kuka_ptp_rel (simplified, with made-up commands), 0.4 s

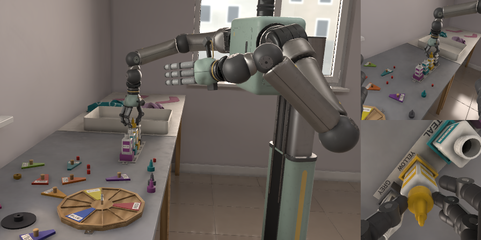R joints 82 65 -99 87 -73 -3 81, 503 -458 138, 0 0 -100, 85 52 0, 26, tips 0 -24 145, 23 29 146, 0 20 151, -23 29 146. L joints -16 47 47 136 -69 38 157, 378 225 463, 33 -93 -16, -94 -34 4, 126, tips 0 76 145, 23 -74 147, 0 -74 147, -23 -74 147. Torso joints 845. Base. Camera 630 1355 585, -19 -95 -23, -98 19 4

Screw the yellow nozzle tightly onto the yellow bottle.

R: PTP_REL {A1 -4.50, A2 0.18, A3 6.73, A4 -1.08, A5 -2.29, A6 -1.63, A7 46.25}
R: GRIP(10.8)
L: PTP_REL {A1 0.15, A2 0.09, A3 0.11, A4 0.05, A5 0.02, A6 0.07, A7 0.28}
SET_torso({t1 -1.4})
